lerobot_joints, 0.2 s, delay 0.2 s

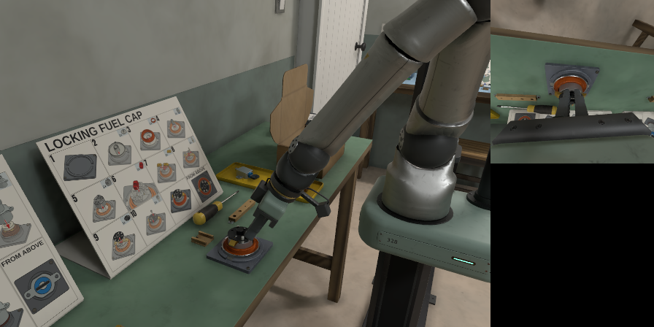R joints -18 34 -62 144 -65 -11 110, 300 -287 861, 11 -47 -88, 98 22 0, 8. Torso joints 488. Base. Camera 915 37 1327, -80 -45 -40, -49 87 1
{"j1.pos": -17.6, "j2.pos": 33.6, "j3.pos": -61.7, "j4.pos": 144.3, "j5.pos": -64.7, "j6.pos": -10.7, "j7.pos": 109.9, "grip.pos": 8, "t1.pos": 487.6, "forward.pos": 0.0, "left.pos": 0.0, "turn_left.pos": 0.0}

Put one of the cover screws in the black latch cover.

{"j1.pos": -18.4, "j2.pos": 34.0, "j3.pos": -62.3, "j4.pos": 144.8, "j5.pos": -63.9, "j6.pos": -11.3, "j7.pos": 109.4, "grip.pos": 7, "t1.pos": 487.4, "forward.pos": 0.2, "left.pos": 0.0, "turn_left.pos": 0.0}
